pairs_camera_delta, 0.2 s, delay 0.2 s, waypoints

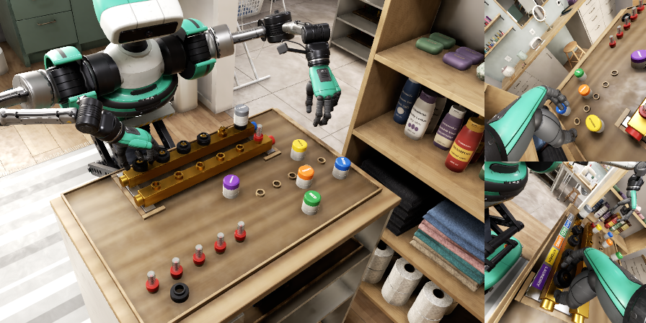R -276 1 1133, -7 75 65, 82 -34 47, 47, tips 15 16 124, 24 78 125, 7 78 126, -10 40 66, -21 39 58. L 202 -130 1204, -7 75 66, -30 -64 70, 47, tips 15 -16 124, 24 -78 125, 6 -78 125, -10 -40 66, -21 -39 59. Base. Camera 1707, 6 -75 -66

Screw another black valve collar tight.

R: position x=+1 y=+2 z=-1 rotation rx=+3.1 ry=-35.6 rz=-31.7 thumb thumb_x=+0 thumb_y=+0 thumb_z=+0 index index_x=+0 index_y=+0 index_z=+0 middle middle_x=+0 middle_y=+1 middle_z=+0 ring ring_x=+0 ring_y=+0 ring_z=-1 little little_x=+0 little_y=+0 little_z=+2 | L: position x=+0 y=+0 z=+0 grip=+1 thumb thumb_x=+0 thumb_y=+0 thumb_z=+0 index index_x=+0 index_y=+0 index_z=+0 middle middle_x=+0 middle_y=-1 middle_z=+0 ring ring_x=+0 ring_y=+0 ring_z=+0 little little_x=+0 little_y=+0 little_z=+0 | base forward=+0 left=-1 turn_left=+0.0
